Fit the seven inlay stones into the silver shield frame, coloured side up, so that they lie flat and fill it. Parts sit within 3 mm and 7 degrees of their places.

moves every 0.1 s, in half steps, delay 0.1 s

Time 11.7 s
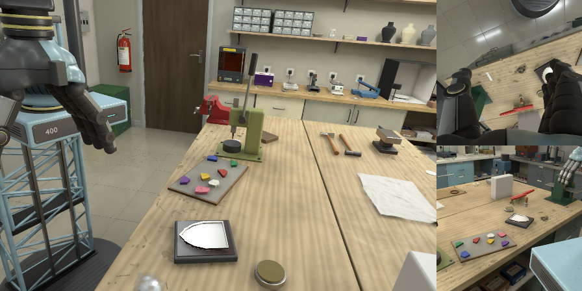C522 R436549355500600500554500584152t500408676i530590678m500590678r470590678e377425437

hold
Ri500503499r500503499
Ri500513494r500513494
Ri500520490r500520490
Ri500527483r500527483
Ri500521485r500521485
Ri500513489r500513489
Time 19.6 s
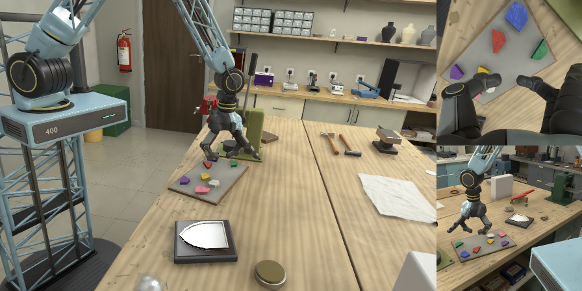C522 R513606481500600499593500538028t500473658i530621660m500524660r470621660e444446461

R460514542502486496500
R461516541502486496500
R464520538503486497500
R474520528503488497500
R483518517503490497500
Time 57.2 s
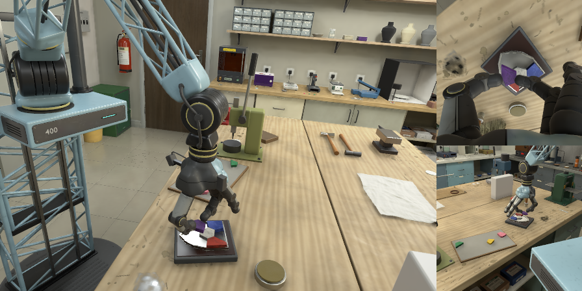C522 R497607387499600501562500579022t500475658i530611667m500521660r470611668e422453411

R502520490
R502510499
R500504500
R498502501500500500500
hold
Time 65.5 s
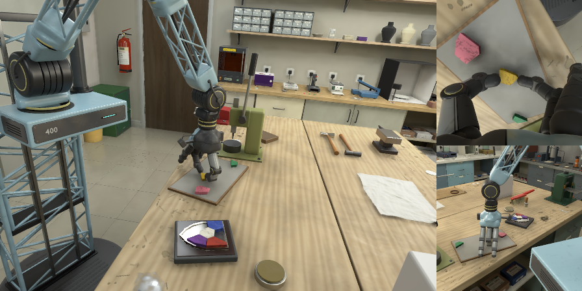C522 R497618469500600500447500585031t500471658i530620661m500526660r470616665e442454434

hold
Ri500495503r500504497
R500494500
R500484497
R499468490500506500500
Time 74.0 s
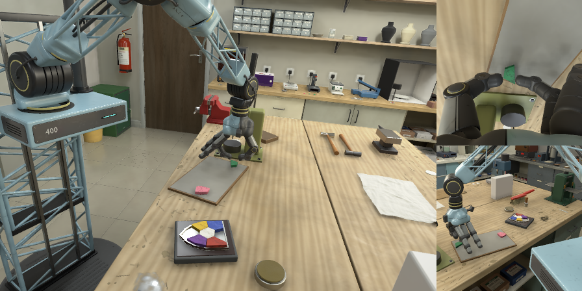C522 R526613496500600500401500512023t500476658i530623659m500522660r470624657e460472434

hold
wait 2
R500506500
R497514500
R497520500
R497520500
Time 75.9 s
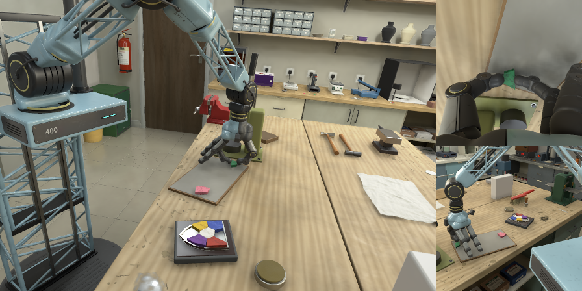C522 R525618496500600500401500513018t500478658i530620661m500519660r470623658e462474434

Ri500499500r500494505
Ri500499501r500494504
hold
Ri500496503r500496503
R500494500i500499501
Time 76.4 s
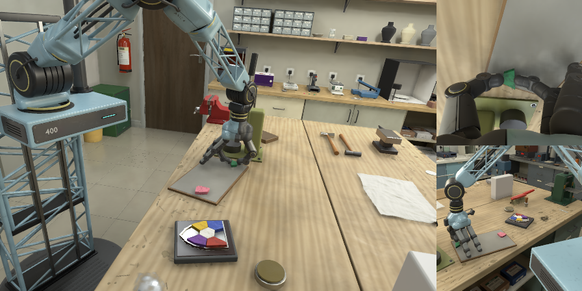C522 R525618496500600500401500513018t500478658i530618663m500519660r470613666e462474434

R499484498
R498468491500506500500
R497454481500518500500
R496448464500532500500
R492452444498546501500e456460482
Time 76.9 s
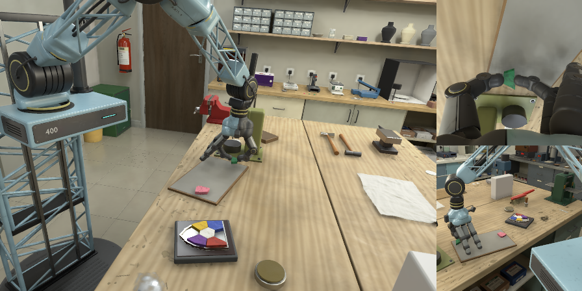C522 R525612494500600500402500518018t500478658i530616664m500519660r470611667e458470434

R490462427498560501500
R488472418501568502500
R488480415501572502500
R488488413500574500500
R490494414498574501500
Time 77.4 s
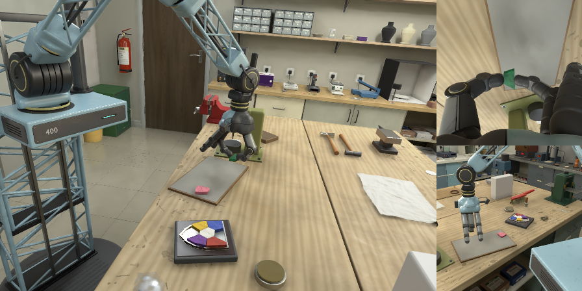C522 R522603477500600500423500564018t500478658i530617664m500519660r470611667e447460430

R488498415498574501500
R487500414498574501500
R487500414500574500500
R487498414500574500500
R487498414497574500500
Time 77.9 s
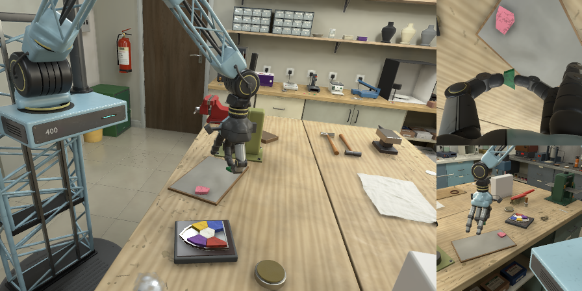C522 R520603455500600500479500598018t500478658i530617664m500519660r470611667e440454429

R487500414498572501500
R487500414498572501500
R487500411500574500500
R488500413499574498500
R488500415497574500500
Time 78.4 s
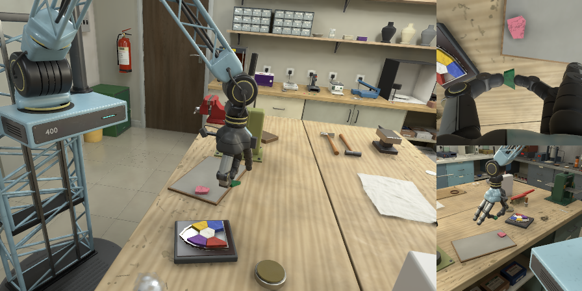C522 R517603435499600500537500593018t500478658i530617664m500519660r470611667e436452428

R487500414498572501500
R487500414498572501500
R485500412499574498500
R487502414499570498500
R487506414499564498500
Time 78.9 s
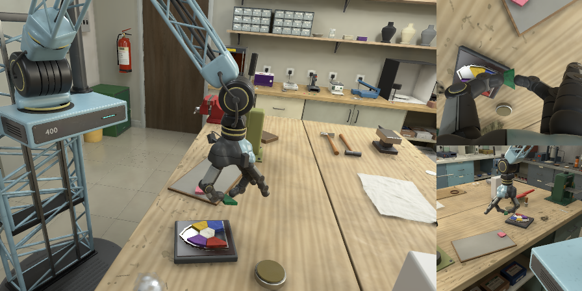C522 R513603411500600500589500546018t500478658i530617664m500519660r470611667e435451427

R488516421498554501500
R489528435498542501500
R494530456500528500500
R495528475499516498500
R498518489
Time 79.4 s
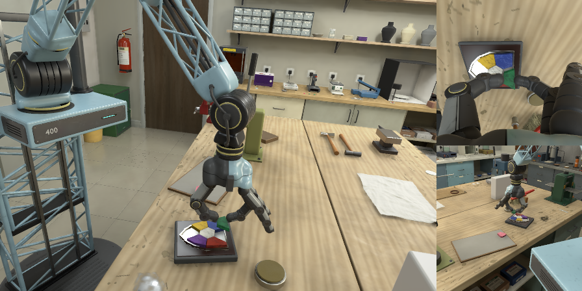C522 R511607394499600500600501503018t500478658i530617664m500519660r470611667e437456422

R500510497
R500504500500500500500
hold
hold
hold
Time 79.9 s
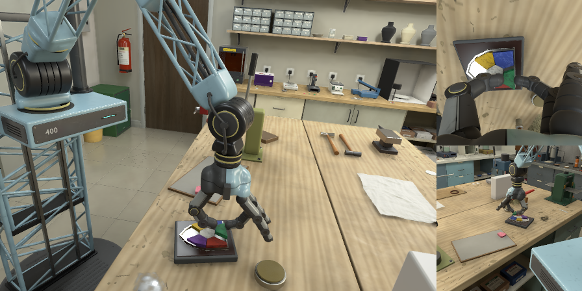C522 R511610392500600500600500500018t500478658i530617664m500519660r470611667e438457422

R500498500
R500498500500502500500
hold
R500500500
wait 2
R501504502
R504506502500502500500
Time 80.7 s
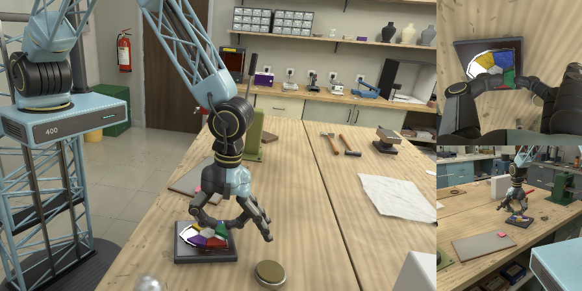C522 R511610392500600500600500499018t500478658i530617664m500519660r470611667e438457422

R504510502
R501510502
R496510501
R493506501
hold
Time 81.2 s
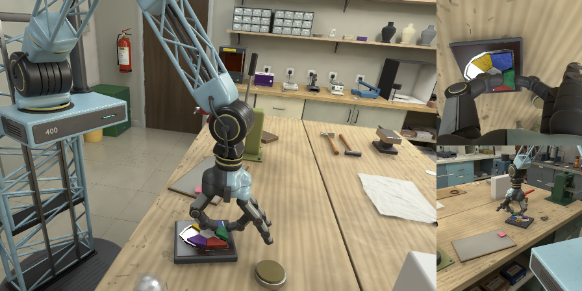C522 R511612392500600500600500498018t500478658i530617664m500519660r470611667e439458421

R497502500
R500504500
R500506500
R500504500
hold
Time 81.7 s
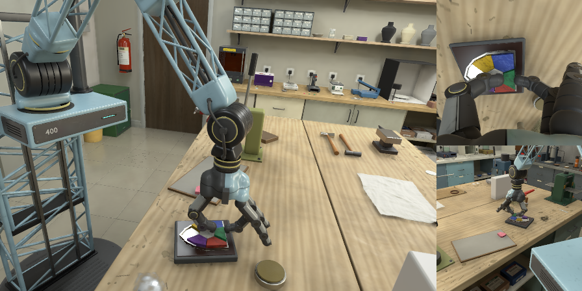C522 R510613393500600500600500498018t500478658i530617664m500519660r470611667e439459421

Rt500501500m500499500
Rt500499500m500501500
hold
Rt500498500m500502500
Ri500504497m500502500r500506496
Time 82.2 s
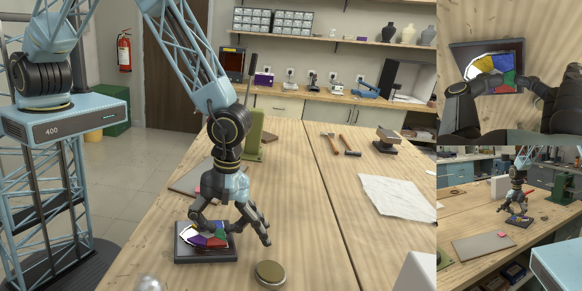C522 R510614392500600500600500498019t500478658i530617664m500519660r470611667e440459421

Ri500506495r500510493
Rr500510492
Ri500505495r500507494
Rr500504497
Ri500503497r500503497
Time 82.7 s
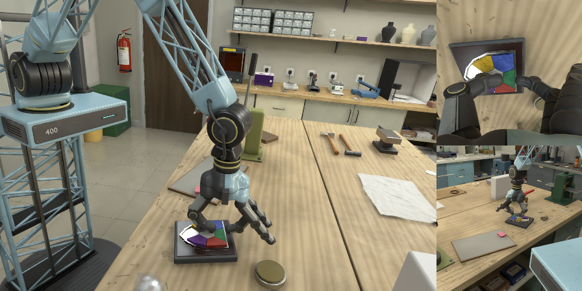C522 R510614392500600500600500498022t500476658i530622660m500521660r470620661e439459421

Ri500503497r500504497
Ri500503497
Ri500503497
R500494500t500497500i500503497m500503500
R500484503t500494500i500506494m500507500
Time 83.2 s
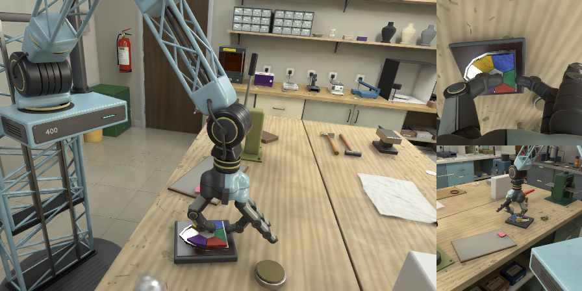C522 R510614392500600500600500498022t500476658i530618663m500521660r470624658e439459421

R496470511502502499500t500492500i500507494m500508500
R494460524502504499500
R488456547500506500500i500505496
R484462574500508500500i500503497
R477474596500508500500i500501499
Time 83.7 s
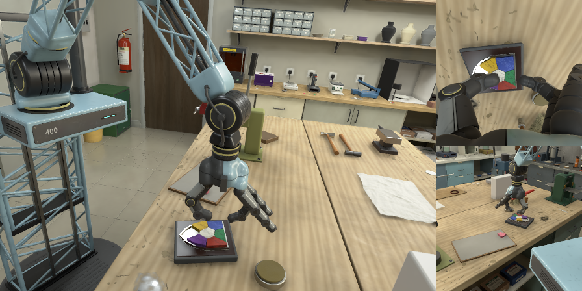C522 R509606397501600500600499496038t500469658i530624658m500529660r470624658e436453425

R473486607501508502500
R471494614501508502500e491468555
R472500618501508502500
R471508614501506502500
R473516604501506502500
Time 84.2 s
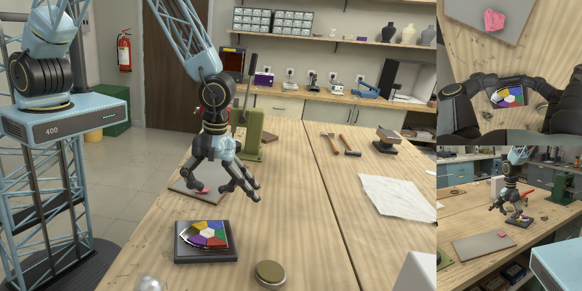C522 R503603424500600500599500489039t500468658i530625657m500530660r470624658e433443440

R478526588500508500500
R483534567500508500500
R490538543500508500500
R496532520501506502500
R497522505501504502500
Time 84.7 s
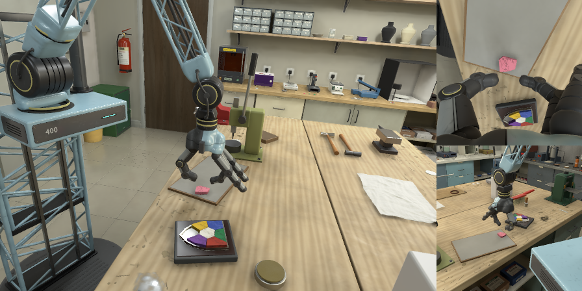C522 R497610444500600500598500482039t500468658i530625657m500530660r470624658e437443451

R500510500
R500504500502502499500
hold
hold
hold
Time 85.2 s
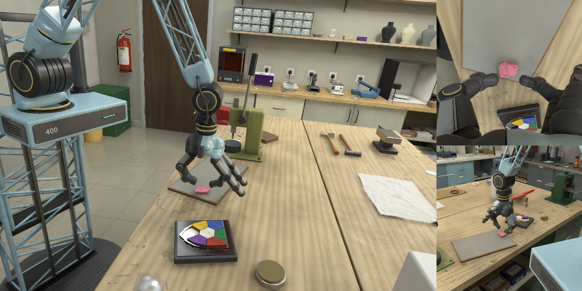C522 R497613445500600501598500480039t500468658i530625657m500530660r470623658e439444450

hold
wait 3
R497508500
R497516500
R497522500498500501500
R499520498
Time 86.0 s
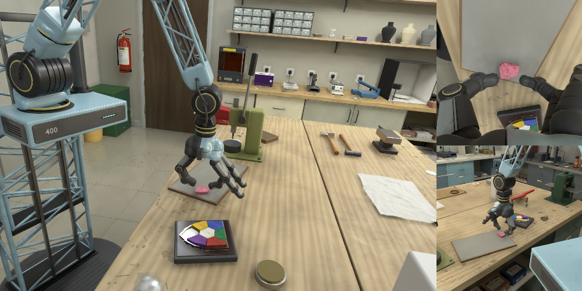C522 R497615445500600501598500480039t500468658i530625657m500530660r470623658e440445450

R500516500
R500510500
hold
hold
Rt500503500m500498500
Rt500506500m500495500
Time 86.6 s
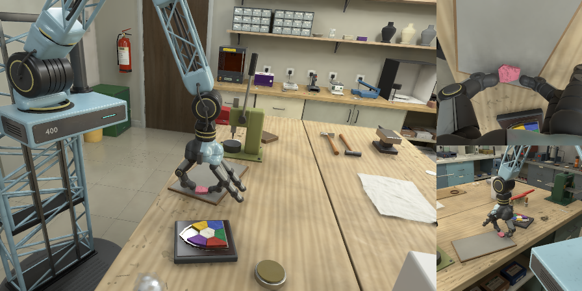C522 R497618445500600500598500480039t500468658i530625657m500530660r470624658e443447450

Rm500495500
Rt500504500m500495500
Rt500499500m500498499
Rt500500499i500497503m500496498r500499501
Ri500494505r500496503
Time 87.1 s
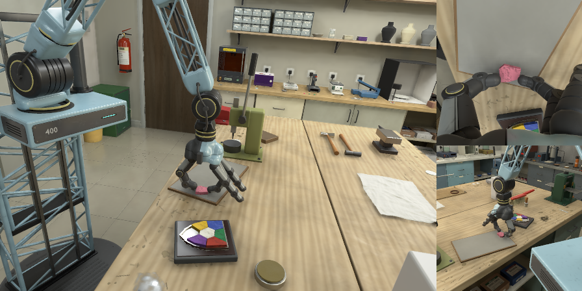C522 R497618445500600500598500480032t500471659i530625657m500527661r470624658e443447450

Rt500502499r500495504
Ri500495504m500496499r500496503
Ri500494504r500494504
Ri500494504r500494505
Ri500494504r500494504
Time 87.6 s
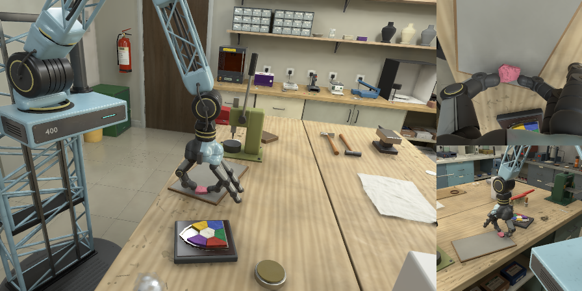C522 R497618445500600500598500480032t500471658i530617663m500526661r470617663e443447450

R500494500
R499484498
R499470493500506500500
R498458486500518500500
R498454473500532500500
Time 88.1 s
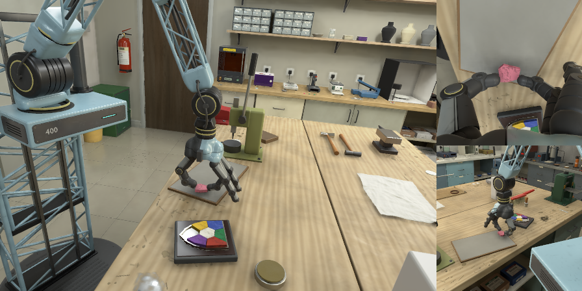C522 R497615444499600500598501479032t500470658i530611667m500526661r470611667e441446451

R494456463500548500500
R495464454500560500500
R494474450500568500500
R493482446500570500500
R492486444500572500500
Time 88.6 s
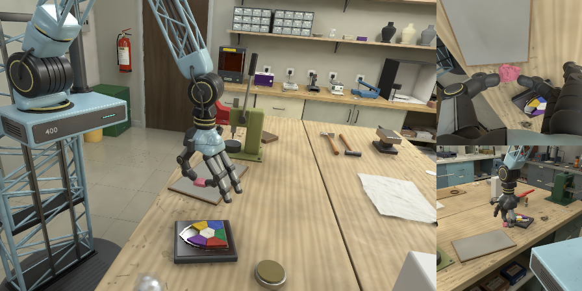C522 R496605435500600500580500440032t500470658i530611667m500526661r470611667e434441453

R492490444500572500500
R492494444498572501500
R490496443498572501500
R490498443497572500500
R490498443499572498500
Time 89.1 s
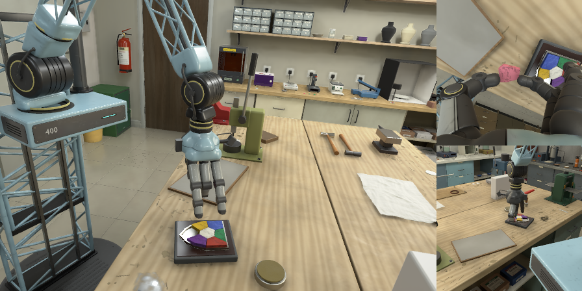C522 R494603421499600501528501404032t500470658i530611667m500526661r470611667e435441453

R492500444500572500500
R493500443498572501500
R492502441498572501500
R492504444497568500500
R492508444497564500500
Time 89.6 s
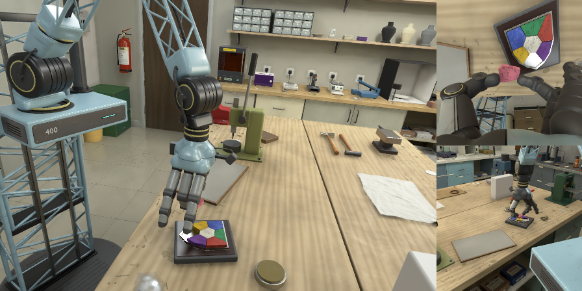C522 R492603408499600501471501404032t500470658i530611667m500526661r470611667e439443453

R491516447497554500500
R492524451500542500500
R493528461500528500500
R495526475499516498500
R498520491
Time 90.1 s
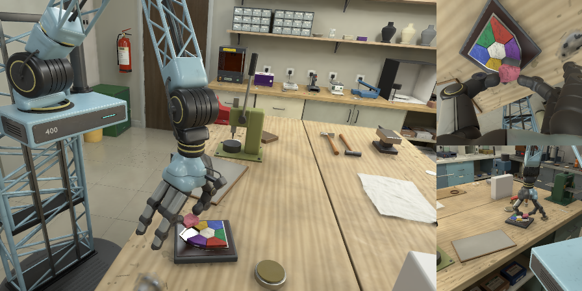C522 R490607394500600501428500431032t500470658i530611667m500526661r470611667e444449450

R499510498
R500504500500500500500
hold
hold
hold
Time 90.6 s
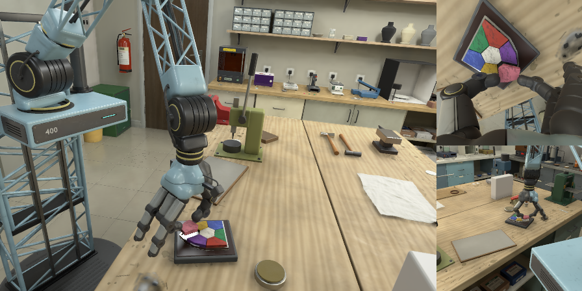C522 R490610393500600500426500433032t500470658i530611667m500526661r470611667e446451448

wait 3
R500504500
R501508502
R501510502
R501510502
R503508500
R504506499
